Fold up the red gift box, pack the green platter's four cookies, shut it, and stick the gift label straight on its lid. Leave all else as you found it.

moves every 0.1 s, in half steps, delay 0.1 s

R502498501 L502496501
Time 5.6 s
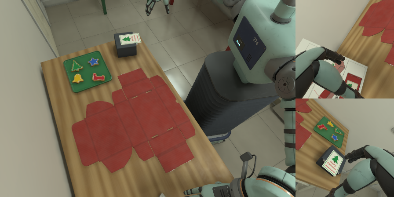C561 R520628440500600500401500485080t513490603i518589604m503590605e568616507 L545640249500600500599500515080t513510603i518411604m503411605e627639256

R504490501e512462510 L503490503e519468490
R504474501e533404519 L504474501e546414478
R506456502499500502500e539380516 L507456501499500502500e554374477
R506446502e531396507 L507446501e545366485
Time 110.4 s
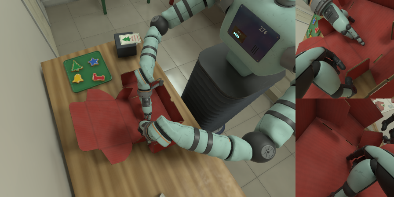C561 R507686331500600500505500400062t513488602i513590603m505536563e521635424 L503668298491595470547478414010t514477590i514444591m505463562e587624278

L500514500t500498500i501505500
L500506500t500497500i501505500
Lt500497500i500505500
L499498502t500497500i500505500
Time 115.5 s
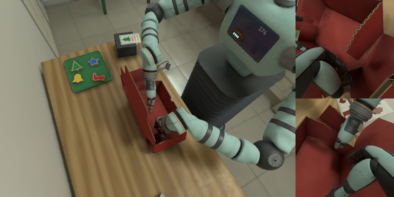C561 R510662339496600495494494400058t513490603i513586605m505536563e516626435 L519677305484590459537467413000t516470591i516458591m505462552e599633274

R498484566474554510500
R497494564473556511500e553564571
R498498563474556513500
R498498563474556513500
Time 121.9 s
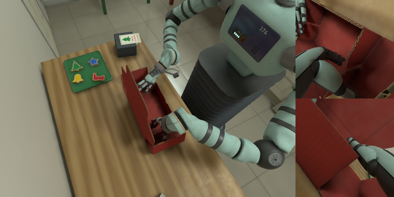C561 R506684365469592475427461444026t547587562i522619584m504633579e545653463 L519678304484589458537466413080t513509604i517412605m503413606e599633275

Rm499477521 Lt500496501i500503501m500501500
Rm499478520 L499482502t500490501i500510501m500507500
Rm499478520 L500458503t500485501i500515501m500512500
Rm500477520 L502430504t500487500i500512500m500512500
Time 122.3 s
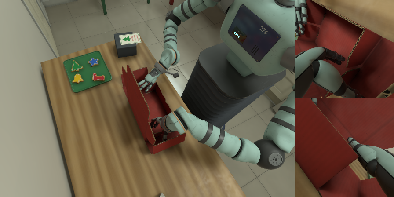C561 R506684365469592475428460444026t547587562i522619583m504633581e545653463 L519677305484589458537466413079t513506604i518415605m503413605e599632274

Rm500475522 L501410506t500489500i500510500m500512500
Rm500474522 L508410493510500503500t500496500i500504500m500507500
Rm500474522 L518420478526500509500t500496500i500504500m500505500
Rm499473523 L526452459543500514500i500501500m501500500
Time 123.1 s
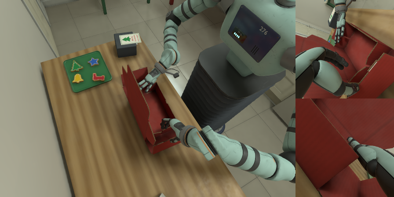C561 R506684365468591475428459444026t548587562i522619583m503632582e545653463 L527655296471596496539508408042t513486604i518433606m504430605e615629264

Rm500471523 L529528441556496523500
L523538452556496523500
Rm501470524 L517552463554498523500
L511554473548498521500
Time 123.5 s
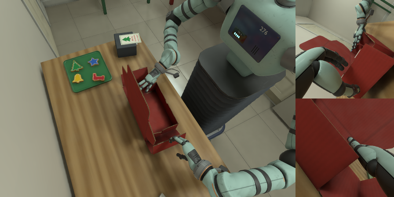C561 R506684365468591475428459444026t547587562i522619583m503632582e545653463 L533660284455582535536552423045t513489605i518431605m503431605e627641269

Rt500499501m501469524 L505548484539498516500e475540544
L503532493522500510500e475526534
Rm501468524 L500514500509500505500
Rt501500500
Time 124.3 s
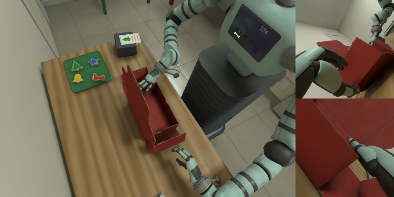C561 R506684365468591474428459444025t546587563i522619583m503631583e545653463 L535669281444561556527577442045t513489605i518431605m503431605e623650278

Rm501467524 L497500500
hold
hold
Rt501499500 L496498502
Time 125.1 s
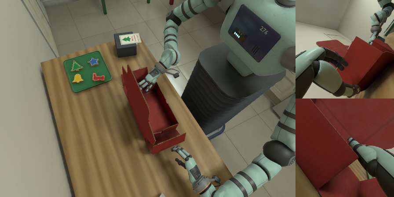C561 R506683365467591474428459444025t546587562i522619584m504631583e545653463 L534670282445562556527577442045t513489605i518431605m503431605e622650279

L473506543500502500500
Rt503499501 L479508542
Rt499500500 L481508539
L485498534497500497500
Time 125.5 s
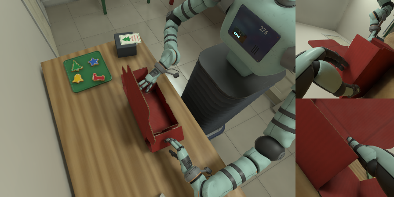C561 R506683365467591474428459444026t549586563i522619584m504631583e545653463 L529671291446562557526577441045t513489605i518431605m503431605e618653284

Rt500499500 L486482530493500497500
Rt499501500 L486474530488500496500
Rt499501500 L485476534483500492500
L482482542474500487500
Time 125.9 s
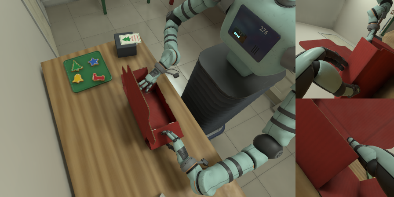C561 R506684365467591474428458444025t547587563i522619584m504631583e546653463 L526669298448566554528573437046t513490605i518431605m503431605e619654286

L479488545464500484500
Rt501500500 L479494548458500482500t500499500
L479502548454502481500
Rt499500500 L485504531466502485500t500500499
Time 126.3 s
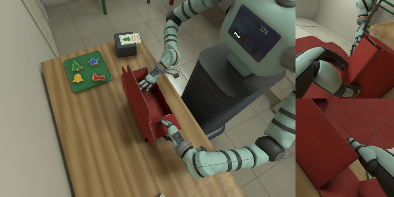C561 R506684365467591474428458444025t547587562i522619584m504631583e546653463 L522667306457583535535551422048t512492605i518431605m503431605e617652283

Rt501499500 L493502515485500493500t501494500i500503500m500502500
Rt500499500 L496500505t501486499i500507499m500504499
Rt501500500 Lt502478498i500512499m500506499
Rt500500499 Lt501481498i500509499m500504499
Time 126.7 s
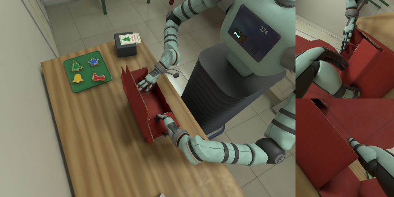C561 R506683365467591474428458444025t546587562i522619584m504631583e545653463 L521668310463591520538535414048t512494604i518433605m503433605e614649280

Rt501500500 Lt501486499m500503500
Lt501490499i500501500m500501500
Lt501493499i500498500m500500501
L494506508494500498500t501488499i500501500m500501500
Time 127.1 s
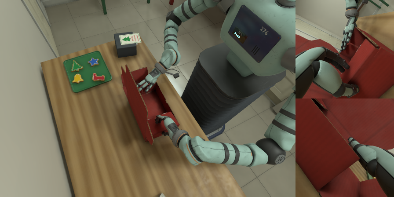C561 R506683365467591474428458444025t546588562i522619584m503631583e545653463 L521668309463591520538535414037t512488604i518440605m504437604e614649280

L491518511475500493500t502478496i500508498m500504499
Rt501499501 L487524510459500490500t503469493i500514497m500507498
L485526509452500492500t503470492
L486524504454500493500t503472491i499514496m500509498
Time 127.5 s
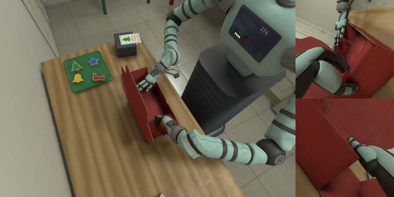C561 R506683365467591475428459444025t546588562i522619583m503631583e545653463 L520671310467594504540518410026t512482604i518445604m504441604e611646279

L487524503459500493500i499512496m500508499
Rm500506496 L490522500468500495500t503480494i499512496m500507499e481498510
Rm499522486 L491524495477502500500t504479492i500511496
Rm499523484 L490528490490502502500t504478492
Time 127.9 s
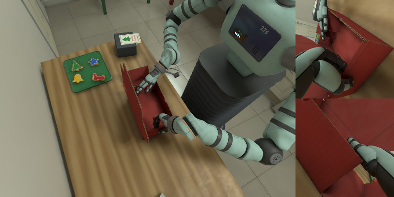C561 R507684365471593476427462443010t547587563i522619583m504600606e545653463 L519673309470593477540491409011t512473602i517449603m504449602e606644279

L491532485505502507500
Rt501499501m500508492 L492534481515500510500i500510497
Rm500505495 L495532481524500509500
L498532480530500511500
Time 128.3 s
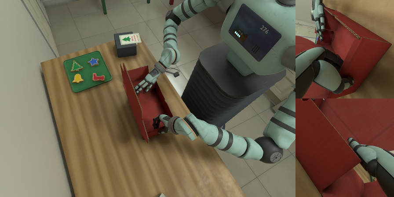C561 R507684365472593476426464443022t546587563i522619583m504625589e544652463 L518675308464590477540493409009t512472602i517451602m503450602e610646280

Rm500502498 L496534479531500512500
Rt502499500i500502497 L496532479525500507500
L497526485513500503500
hold
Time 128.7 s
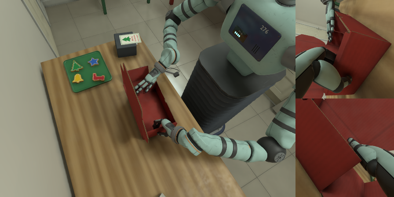C561 R507684366472593476426464443024t546587563i522619583m504629586e544652463 L519677307455589496539516409007t511467601i517448604m503446603e616650281

Rt501500500 Lt505487494
Ri501502498
hold
hold
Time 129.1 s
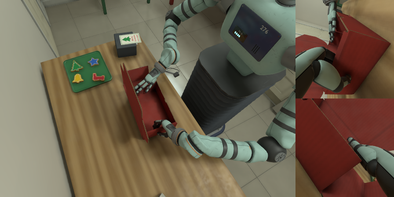C561 R507684365472593476426464443024t547587562i522619583m504629586e544652463 L519677307454589498539518410006t510465600i517447604m503445604e616650281

Rt501499500i500502498
R494518498 L495522491t505488495
R494508498 L493528489506502499500t504490496
R496498499t501500500 L492532488512506502500i500512496
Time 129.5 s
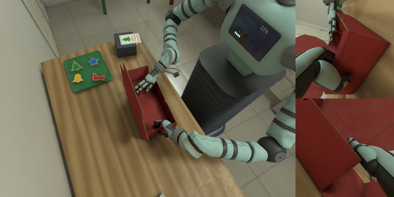C561 R507684365472593476426464443025t547587562i523621581m504629586e544652463 L519677307454589498539518410006t510465600i517447604m503445604e616650281

R497486497 L493530489510506500500t504491497
R497474497 L496524492503502500500m500506498
R501460498t499500500 L498522493498500499500t504492497i499511496
R504450501 L499520494497500497500
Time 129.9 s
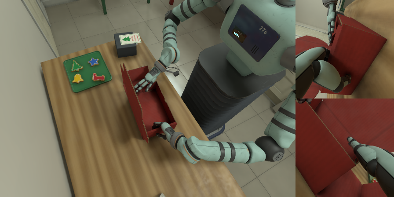C561 R506681366472593477427464443025t548587562i523621581m504629586e544652463 L518680306452588505535524410006t511465600i518447604m503445604e616651283

R505442504500496500500t499500500e478482508 L499520494
R505434507500490500500e470470514 L499520494498498496500
R506428512503484500500e465456524 L499520494
R505422517501480498500 L501520493497500497500
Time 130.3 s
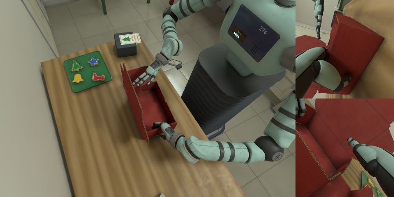C561 R507669367472593476429463440025t547587562i523621581m504629586e540648465 L518681306453588503536523409006t511465600i517447604m503445604e616652283

R505420519503476497500 L501522493495500496500
R505422519503474497500 L501522493494500495500
R505432517501478498500 L501522493494500495500t504491497i500513496m501508498
R504446511501484498500 L501524493494500498500
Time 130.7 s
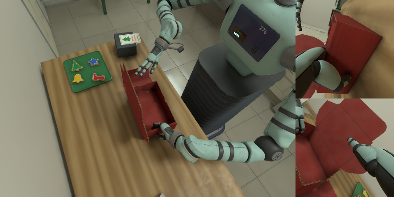C561 R509652371478594473440465428025t547587562i523621581m504629586e531634472 L518682306454589501536519409005t511464599i517448603m503446604e616651283

R502468504501490498500 L502526491494500498500
L502528491493500497500
L502530491491500495500
L502532491493500497500
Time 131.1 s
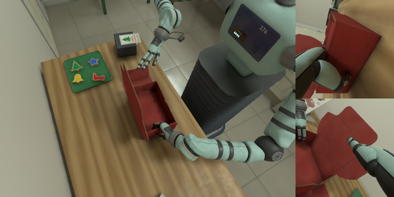C561 R510644373480594472446466423025t547587562i523621581m504629586e529626476 L518682306455589498536516408003t511464599i517448604m504447604e615650282

hold
hold
L501532493494498498500
hold
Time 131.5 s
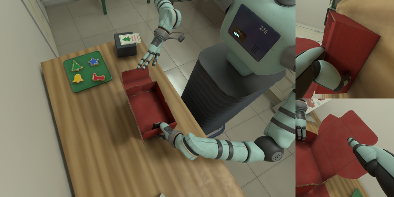C561 R510645373480594472446466423025t547587562i523621581m504629586e529626476 L518682306457590497536514408004t511464599i517448604m504446604e614650282

R495500493
R493502492
hold
hold
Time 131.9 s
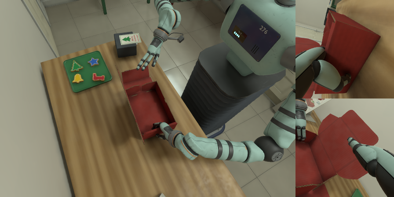C561 R509645373480594472446466423025t547587562i523621581m504629586e528626475 L518683306457590497536514408004t511464599i516448604m504446604e614650282

R497498497 L501524493499498502500t503493498i500511497m500506499
L501516493503498503500t501497499i500505499m500503499
L501510493506498505500t500501500i500499500m500499500
L501504496507500503500
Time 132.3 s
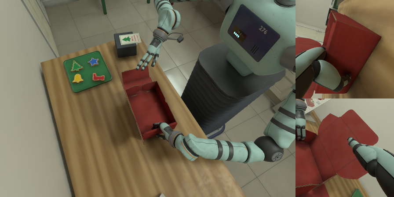C561 R509645373480594472446466423025t547587562i523621581m504629586e528626475 L518682306456590499536517408004t511464600i516448604m504446604e615650282

L501496496509500505500t500501500i500498500m500498500
L500492497509500505500
L501492498
hold
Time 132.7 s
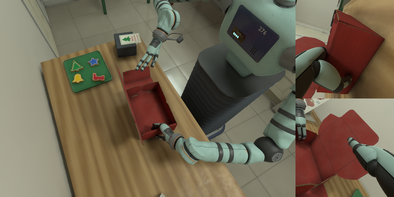C561 R508645372481594472446466423025t547587562i523621581m504629586e528626475 L517682306454589505536523410011t511468601i516445604m504443605e616651282

L504496501t501498499
L504498501502500501500m500501499
Lt501497498i500501499
hold
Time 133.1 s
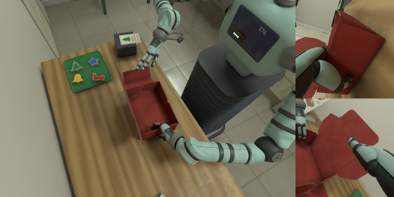C561 R509645372480594472446466423025t547587562i523621581m504629586e528626475 L518681306453588505536524410011t511468601i516445604m504443604e616651282

hold
Lt501496498
R503498503
R506496505 L504496501
L507496501t500496499
Lt500495499
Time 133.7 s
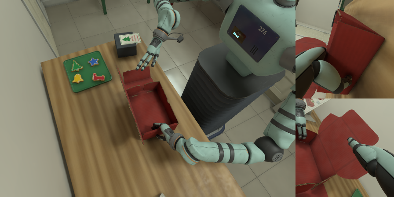C561 R509645373480594472446466423025t547587562i523621581m504629586e529626476 L518681306453588505536524410011t511468600i517445604m504443604e617651282

hold
Lm500502499
Lt501495498i500502500
Lt501501502i501497502m500499501
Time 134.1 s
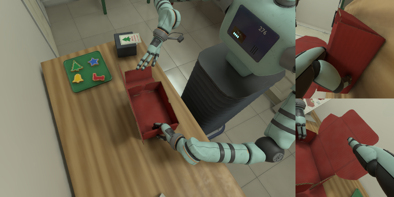C561 R509645373480594472446466423025t547587562i523621581m504629586e529626476 L518681306453588505536524410010t511467600i517445604m504443604e617651282

Lt502502503i501500501m500500501
Lt503497501i501505499m500502500
Lt503492497i500508497m500505498
Lt502491497i500506498
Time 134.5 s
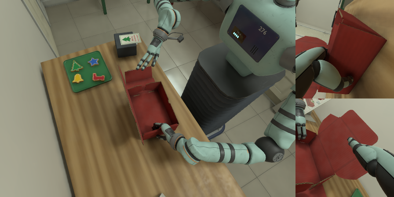C561 R509645373480594472446466423025t547587562i523621581m504629586e529626476 L518681306453588505536524410013t512469603i518444605m504442605e617651282

Lt501490497i500506499m500505499
Lt500493498i500504500m500503500
L502500501t500495499i500503500
L502502501t500494498i500504499m500504499
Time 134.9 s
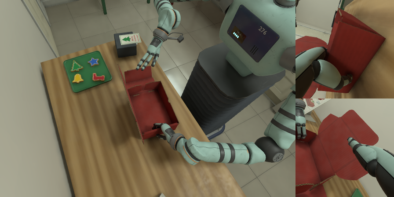C561 R509645373480594472446466423025t547587562i523621581m504629586e529626476 L518681306453588505536524410006t512465602i518448604m504445604e617651282

L502502501t500493498
L503504500497500500500t501491497i499506499m500505499
L503506500t501489496i499506498
L500508500497500497500t502488495i499507498m500506498
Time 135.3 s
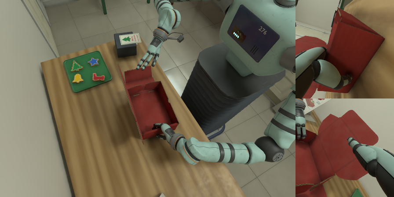C561 R509645373480594472446466423025t547587562i523621581m504629586e529626476 L518682306453588505536524410005t512465602i518448605m503446605e617652283

L500508500
L501510498497500500500t502488495i500508498m500507498
L501514498496500499500
L501516498494500498500
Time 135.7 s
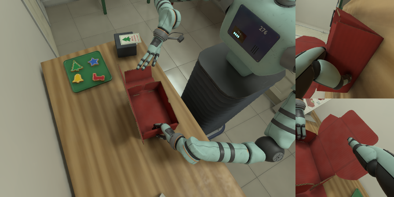C561 R509645373480594472446466423025t547587562i523621581m504629586e529626476 L518682306454589503536522409004t511464602i517448605m503446605e617651282

L501518498494500498500
L500520497493500497500t504490496i500510496
L501522496491500498500
L501524496491500498500
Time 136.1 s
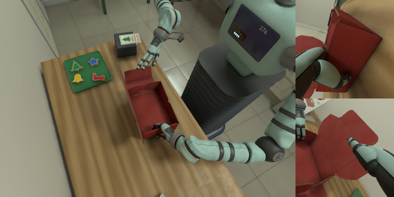C561 R509645373480594472446466423025t547587562i523621581m504629586e529626476 L519682306455589500536518409004t510463601i517448605m503446605e616651282

L501526496490500497500
L503528497490500497500
L503530497
hold
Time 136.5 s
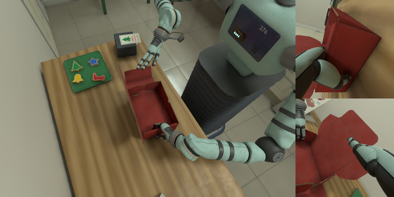C561 R509645373480594472446466423025t547587562i523621581m504629586e529626476 L519683305457590497536514408004t510463601i518447605m503445605e615650281

hold
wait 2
R497498495
hold
hold
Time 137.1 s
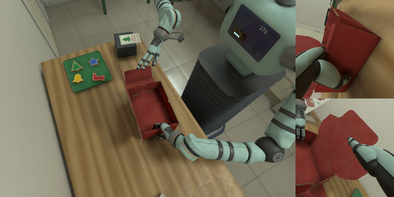C561 R509645373480594472446466423025t547587562i523621581m504629586e529626475 L519683305457590498536515408004t510463601i518447605m503445605e615650281

R497498497 L500532497
L500534497492498501500
hold
R497500497 L501536496
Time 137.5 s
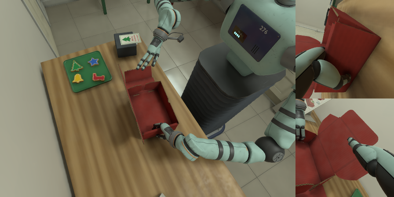C561 R509645373480594472446466423025t547587562i523621581m504629586e528626475 L519683305457590497536514408004t510463601i518447605m503445605e615650282

hold
hold
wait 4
R495500496
hold
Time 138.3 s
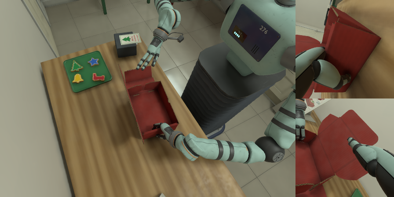C561 R509645373480594472446466423025t547587562i523621581m504629586e529626475 L519683305457590497536514408004t510463601i518447605m503445605e615650281

hold
hold
L500526497496498502500t502495499i500505499m501504499
L500518497502498504500t500501500i500501500m500501500
L500510497503498505500i500499500m500499500
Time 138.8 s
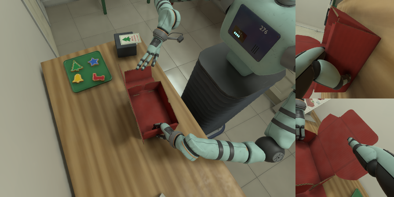C561 R509645373480594472446466423025t547587562i523621581m504629586e528626475 L519683305457590498536515408004t510463601i518447605m503445605e615650281

L500502500505500507500t500501500i500498500m500498500
L500494500508500506500t500501500i500497500m500497500e507512511
L500488500508500506500t500502500i500497500m500497500
Lt500502499i500497499m500497499
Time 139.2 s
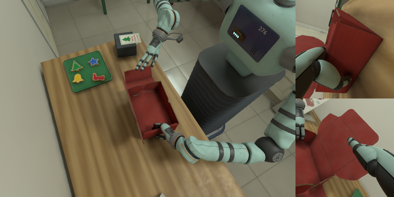C561 R508645372481594472446466423025t547587562i523621581m504629586e528626475 L518682306455589503536521409010t510466602i518445605m503443606e616651282

hold
L503496500
Lm499500500
Li500501500
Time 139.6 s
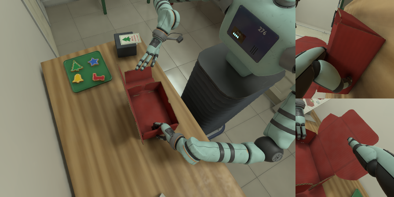C561 R508645372480594472446466423025t547587562i523621581m504629586e528626475 L518681306453588505535524410016t510469601i518441604m503439605e617652283

Lt503508503i500497501m500501500
Lt503506503i500499501m501501500
Lt503499501i500503500m501502500
R504498501 Lt502491498i499507499m501504499
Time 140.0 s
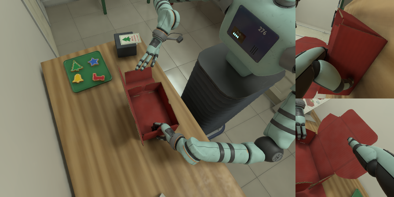C561 R508645372480594472446466423025t547587562i523621581m504629586e528626475 L518681306453588505535524410021t511473603i518439605m502439605e617652283

R507498503 Lt501493498i499505499
Lt501496499
Lt500499500i500501500m500501500
Lt500501500i501500500
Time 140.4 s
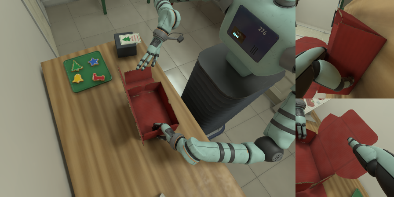C561 R509645373480594472446466423025t547587562i523621581m504629586e529626476 L518681305453588505536524410015t513470603i517443605m504442605e617652283

Lt500502500i500499500
hold
Lt500501500i500499500
Lt500500501
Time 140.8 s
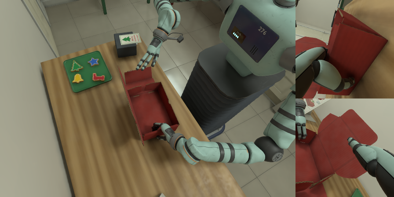C561 R509645373480594472446466423025t547587562i523621581m504629586e529626476 L518681306453588505536524410019t512473603i518442605m503441605e617652283

Lt500497500i500502500
L502498501502500501500t502488497i500508499m500505499
Lt503478491i499514496m500508497
Lt503474488i499516494m500510496
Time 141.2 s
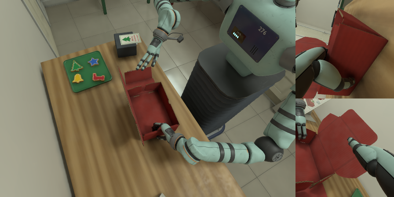C561 R509645373480594472446466423025t547587562i523621581m504629586e529626476 L518681306453588505535524410017t513472604i518443605m503442605e617652283

Lt502480491
L503500500i500512496m500508498
L503502500
L503502500498500499500t503481491i500513496m501509497
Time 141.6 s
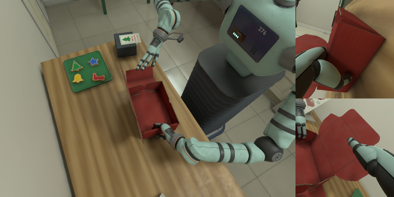C561 R509645373480594472446466423025t547587562i523621581m504629586e529626476 L518681306453588505535524410004t512465602i517449603m503446604e617652283

L503502500t503480490i499514495m501510496
L503504500497498500500
L503506500497498500500
L503508500
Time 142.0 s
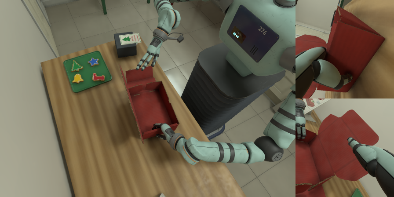C561 R509645373480594472446466423025t547587562i523621581m504629586e529626476 L518682306453588504536523410004t512464602i517449604m504446604e617652283

L503510500497500497500
L501512498494500498500
L501516498494500498500
L503518497494500498500
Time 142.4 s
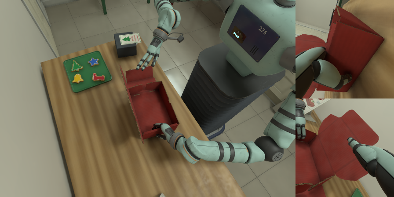C561 R509645373480594472446466423025t547587562i523621581m504629586e529626476 L518682306454589503536522409004t511464602i516449604m504446604e617652283

L503520497491500498500t505479489m500509497
L503522497491500498500
L503524497491500498500
R501496498 L503528497490500497500
